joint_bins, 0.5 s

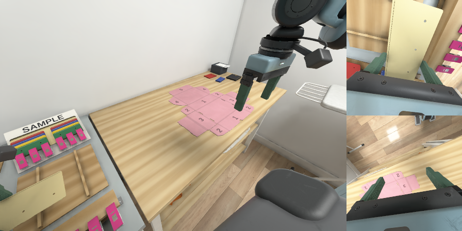R joints 30 115 22 117 122 -95 34, 370 -398 273, 0 0 -100, 0 100 0, 110. L joints 117 52 -79 112 -89 98 -20, 479 247 113, -1 -1 -100, -98 -18 1, 89. Torso joints 355. Base. Camera 207 -43 468, 68 -39 -62, -50 -87 0

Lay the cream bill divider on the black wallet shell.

128 128 128 128 128 128 128 255 118 202 140 166 134 125 92 201 128 128 128 128
